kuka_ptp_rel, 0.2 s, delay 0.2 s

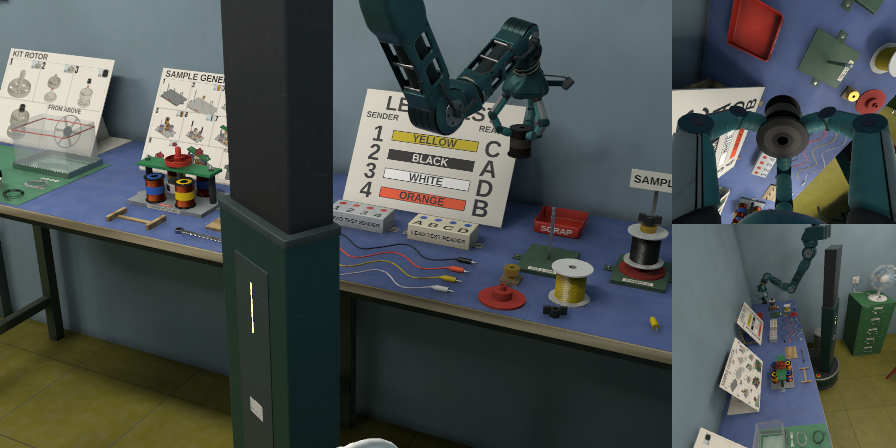R joints -8 24 98 11 -83 166, 554 86 249, 0 0 -100, -91 -42 0, 40, tips 0 -30 137, 24 14 136, -24 14 136. Torso joints 835. Base. Camera -785 -1156 791, 52 76 -39, 83 -56 0

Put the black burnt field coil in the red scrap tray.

PTP_REL {A1 0.20, A2 0.11, A3 -0.32, A4 0.13, A5 0.14, A6 -0.20}
GRIP(25.6)
SET_base({forward 1.4, left 0.0, turn_left 0.25})
